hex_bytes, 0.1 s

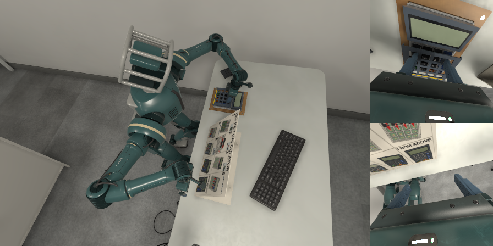R -102 948 183, 0 100 0, -26 0 -96, 110. L 155 1078 732, -20 98 6, -26 0 -97, 64. Base. Camera 1134, -11 88 46, 99 12 0

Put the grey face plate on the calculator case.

8008008008008008000008088018278008008007CB800800800
